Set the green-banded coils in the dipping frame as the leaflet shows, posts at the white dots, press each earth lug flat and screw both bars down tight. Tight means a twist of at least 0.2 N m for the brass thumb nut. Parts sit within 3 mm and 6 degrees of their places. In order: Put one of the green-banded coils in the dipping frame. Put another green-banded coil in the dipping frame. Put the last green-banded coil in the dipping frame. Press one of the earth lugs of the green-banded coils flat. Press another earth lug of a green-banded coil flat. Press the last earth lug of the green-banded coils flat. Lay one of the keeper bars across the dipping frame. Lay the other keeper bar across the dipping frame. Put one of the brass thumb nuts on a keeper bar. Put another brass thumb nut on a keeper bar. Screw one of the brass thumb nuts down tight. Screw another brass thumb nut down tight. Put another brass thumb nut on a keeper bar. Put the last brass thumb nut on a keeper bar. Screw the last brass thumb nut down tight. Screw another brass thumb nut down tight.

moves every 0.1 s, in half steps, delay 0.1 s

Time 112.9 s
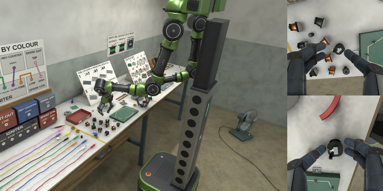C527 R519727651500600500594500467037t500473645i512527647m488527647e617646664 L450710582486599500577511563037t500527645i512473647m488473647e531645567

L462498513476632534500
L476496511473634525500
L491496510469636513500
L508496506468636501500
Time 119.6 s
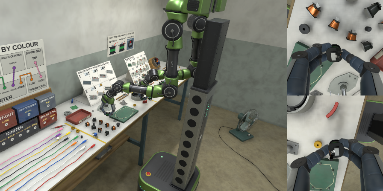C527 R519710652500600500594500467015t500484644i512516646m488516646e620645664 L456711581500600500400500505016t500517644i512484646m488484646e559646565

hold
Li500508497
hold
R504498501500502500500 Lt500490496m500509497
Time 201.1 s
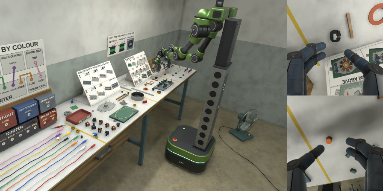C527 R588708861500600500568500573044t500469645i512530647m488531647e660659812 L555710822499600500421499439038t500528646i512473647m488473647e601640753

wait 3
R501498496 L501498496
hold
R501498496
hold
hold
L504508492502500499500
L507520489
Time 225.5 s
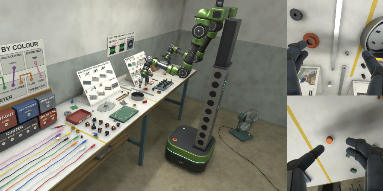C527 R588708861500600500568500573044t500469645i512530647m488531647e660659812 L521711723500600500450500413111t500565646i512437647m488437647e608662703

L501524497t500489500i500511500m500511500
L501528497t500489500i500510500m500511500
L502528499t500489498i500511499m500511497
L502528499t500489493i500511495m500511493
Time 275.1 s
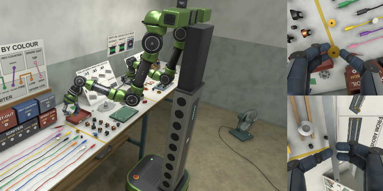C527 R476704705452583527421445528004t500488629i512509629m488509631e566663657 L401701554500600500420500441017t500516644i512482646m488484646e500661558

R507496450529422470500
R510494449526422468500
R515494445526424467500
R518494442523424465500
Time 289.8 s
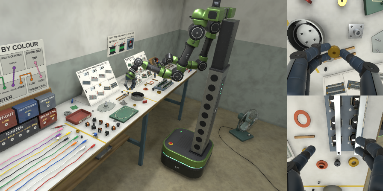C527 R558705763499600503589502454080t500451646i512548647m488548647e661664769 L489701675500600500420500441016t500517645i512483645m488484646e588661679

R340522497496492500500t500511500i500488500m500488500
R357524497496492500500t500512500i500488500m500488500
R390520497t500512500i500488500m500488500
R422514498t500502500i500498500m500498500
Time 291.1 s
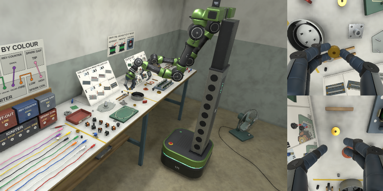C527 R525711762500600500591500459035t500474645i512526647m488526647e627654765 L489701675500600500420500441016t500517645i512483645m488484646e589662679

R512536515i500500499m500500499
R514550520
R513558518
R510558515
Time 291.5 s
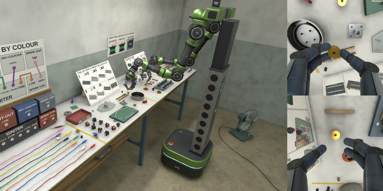C527 R526715763500600500591500459035t500473646i512526646m488526646e628654766 L489701675500600500420500441016t500517645i512483645m488484646e589662679

R508552510
R505544507
R503534503
R503522501
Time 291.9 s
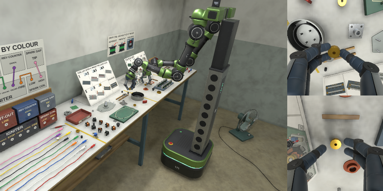C527 R527724765500600500591500459035t500473646i512526646m488526646e628655766 L489701675500600500420500441016t500517645i512483645m488484646e589662679

R502512499
hold
hold
hold
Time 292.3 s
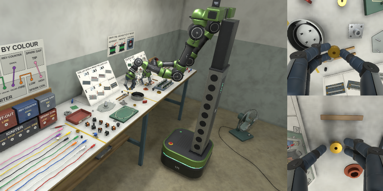C527 R527727766500600500591500459035t500473646i512526646m488526646e628654766 L489701675500600500420500441016t500517645i512483645m488484646e589662679

hold
Rt500505500i500492500m500492500
Ri500490500m500490500
Rt500505500i500496500m500496500
Rt500505500i500496500m500496500
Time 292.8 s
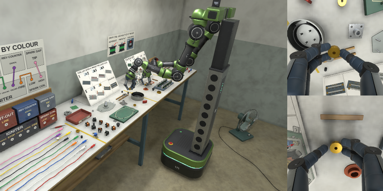C527 R527727765500600500591500459024t500477646i512519646m488519646e628654766 L489701675500600500420500441016t500517645i512483645m488484646e589662679

Rt500501500i500499500m500499500
Rt500504498i500496499m500496499
Rt500508497i500493498m500494498
Rt500506498i500495499m500495499
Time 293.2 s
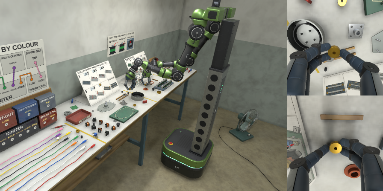C527 R527727765500600500591500459019t500481645i512518646m488517646e628654766 L489701675500600500420500441016t500517645i512483645m488484646e589662679

R503492501t500506498i500494498
R503484501t500507498i500494498m500495498
R503464501i500493498m500494498
R503444501
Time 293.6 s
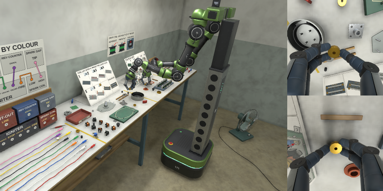C527 R527726766500600500591500459017t500482644i512517646m488516646e628654766 L489701675500600500420500441016t500517645i512483645m488484646e589662679

R503426501t500508498i500493498m500494498
R503420501i500493498m500493498
R504432500t500508497i500492497
R503450501
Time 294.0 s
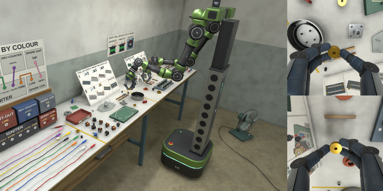C527 R527714766500600500591500459017t500482645i512516646m488516646e629655767 L489701675500600500420500441016t500517645i512483645m488484646e589662679

R502472499t500509497
R502486499m500492497
hold
Ri500492497
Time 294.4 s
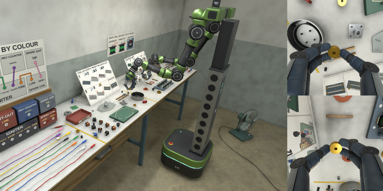C527 R527711766500600500591500459017t500482645i512516646m488516646e629655766 L489701675500600500420500441016t500517645i512483645m488484646e589662679

hold
Rt500510496i500491497
R505498502m500492497
R514494509m500491497
R531488518500502500500
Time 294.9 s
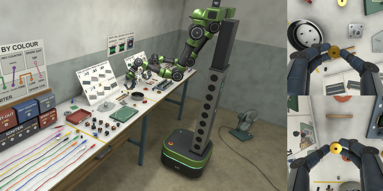C527 R527711766500600500591500459016t500482644i512516646m488516646e629655766 L489701675500600500420500441016t500517645i512483645m488484646e589662679

R559478535500504500500
R587470552500508500500
R615466570500510500500
R634464581500512500500
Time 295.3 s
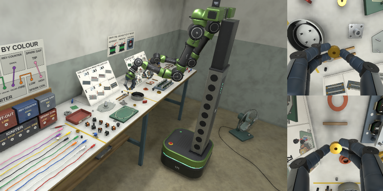C527 R534708770500600500591500458016t500482644i512516646m488516646e636658768 L489701674500600500420500441016t500517645i512483645m488484646e589662679

R648468589499512498500
R653472591499512498500
R654476593499514498500
R651482592500514500500
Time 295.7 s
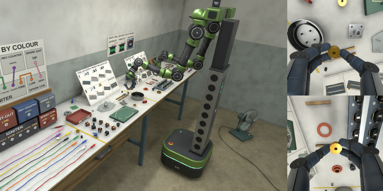C527 R555704783500600500588500452016t500482644i512516646m488516646e655663771 L490701675500600500420500441016t500517645i512483645m488484646e589662679

R643486587500512500500
R628492577502510499500
R599494558501508497500
R570496542501506497500
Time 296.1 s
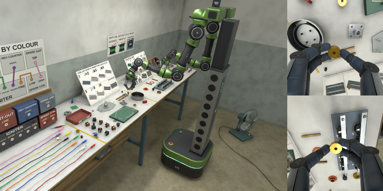C527 R577701797499600499584500446016t500482644i512516646m488516646e674664769 L490701675500600500420500441016t500517645i512483645m488484646e588661679

R539498524
hold
hold
hold
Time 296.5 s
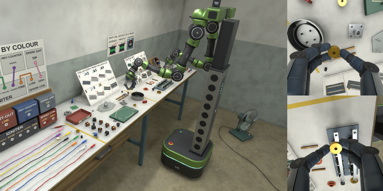C527 R585701802500600499583499444016t500482644i512516646m488516646e680664767 L489701675500600500420500441016t500517645i512483645m488484646e588661679

R504498500
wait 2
R502492499e500492500 L502490499e498492501
R502480499e500480500 L502478499e498480501
R502462499e500464500 L502462499e498464501
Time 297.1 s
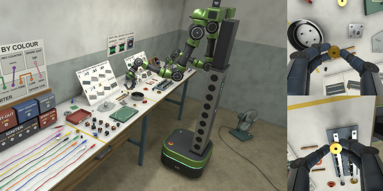C527 R586701802501600500583499444016t500482644i512516646m488516646e680663767 L490701675500600500420500441016t500517645i512483645m488484646e588661679

R502446499e498452501 L502446499e498452501
R503432501e496446501 L503432501e496444501
R503432501e498442501 L503430501e498442501
R503434501e498442501 L503432501e498440501
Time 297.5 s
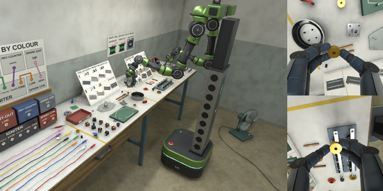C527 R585694802500600500583499444016t500482644i512516646m488516646e680657767 L489694675500600500420500441016t500517645i512483645m488484646e588655679

R502438499e500442500 L502436499e498440501
R502440499e500442500 L502438499e498440501
R502440499e500442500 L502440499e498442501
R502442499e500442500 L502442499e500442500
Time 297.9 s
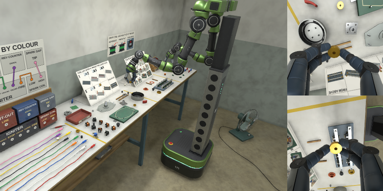C527 R585683802500600500583499444016t500482644i512516646m488516646e680646767 L489682675500600500420500441016t500517645i512483645m488484646e588644679

R502442499e500442500 L503442501e500442500
R502440499e500442500 L503440501e500442500
R503442501e500442500 L503440501e500442500
R503442501e500442500 L502442499e500442500
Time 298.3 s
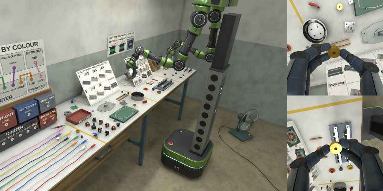C527 R585675802500600500583499444016t500482644i512516646m488516646e680639767 L489675675500600500420500441016t500517645i512483645m488484646e588637679

R503450501e502442499 L502450499e500442500
R504464499e504452499 L504464499e502452499
R504480499t500509497m500490496
hold
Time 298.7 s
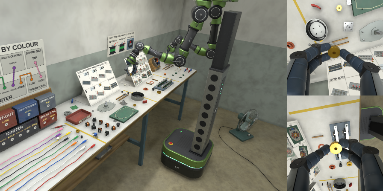C527 R585666802500600500583499444016t500482644i512516646m488516646e680629767 L489666675500600500420500441016t500517645i512483645m488484646e588627679

hold
hold
R502514499 L507500508500488500500
R502534499500498500500 L517506517500470500500
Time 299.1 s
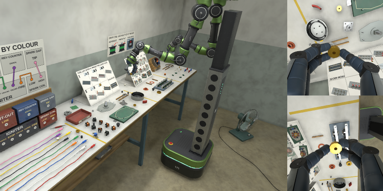C527 R586666802501600500583499444016t500482644i512516646m488515646e680628767 L490666675500600500420500441016t500517645i512483645m488484646e589626679

R504570499500494500500 L533516535500442500500
R504602500499490498500 L545524551498416501500
R504634500499488498500 L557532564497392499500
R504652499499486498500 L562538573496378501500
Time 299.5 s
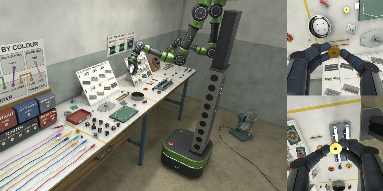C527 R586677802501600500585499447016t500482644i512516646m488515646e682628766 L494669680500600500442500419016t500517645i512483645m488484646e589626681

R504654499499486498500 L556540579500372506500
R504642499499486498500 L544540582503376514500
R504612499 L521542588516382526500
R504580499500492500500 L502542595528388539500
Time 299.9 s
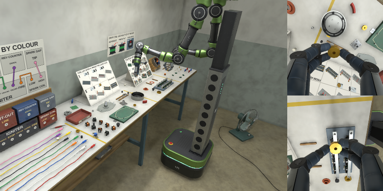C527 R586698802503600499588497452016t500482644i512516646m488515646e680628767 L501675691497600500496500400016t500517645i512483645m488484646e587626684

R504546499 L495540598540386543500
L501538598549380537500
R504506499 L518536592552374525500
L535534585553368510500
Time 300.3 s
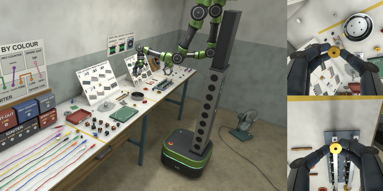C527 R586708802504600499589496455016t500482644i512516646m488515646e679629767 L501681706473596508552521417016t500517645i512483645m488484646e588626686

L557534575547366493500
L575532568540364476500
L601534558528366457500
L624536551517370444500
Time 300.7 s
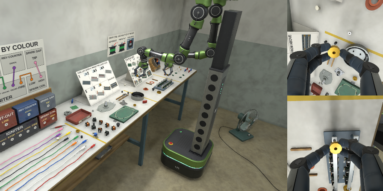C527 R586709802503600499589497455016t500482644i512516646m488515646e679629767 L507687718464593509590537478016t500517645i512483645m488484646e591627685

L641538544504378438500
L645540543495384442500
L629542551494382457500
L608542564498374477500
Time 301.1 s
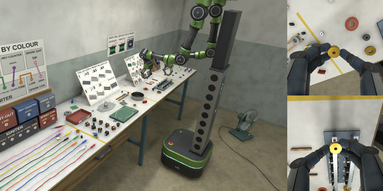C527 R586709802503600499589497455016t500482644i512516646m488515646e679629767 L527693726490599497590510543016t500517645i512483645m488484646e595628684

L589542575498366494500
L580542581499362503500
L574542581498362507500
L571540578497366510500
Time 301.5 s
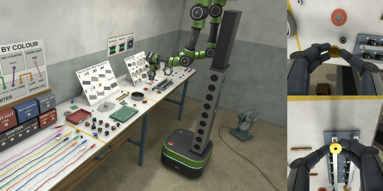C527 R586708802503600499589497455016t500482644i512516646m488515646e679629767 L542700736503600491543507590016t500517645i512483645m488484646e606629680

Rt500509498i500490497 L564536572498376511500
L556532568501390513500
L542524554502416512500
L530516540503442507500
